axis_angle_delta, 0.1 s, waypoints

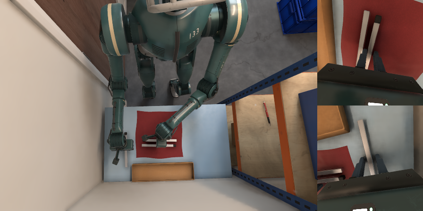R 507 -290 15, 25 -1 -97, -8 -100 0, 32. L 481 -99 23, 20 -12 -97, -97 13 -22, 20. Base. Camera 452 -107 1032, -16 3 -99, 12 99 1

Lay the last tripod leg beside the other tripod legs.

right position: 0.0 0.0 0.0; rotation: -0.32 -0.95 0.03 0.3; gripper: 0.7
left position: 0.0 0.0 0.1; rotation: -0.36 -0.43 0.83 0.8
base: 0.0 0.0 0.0
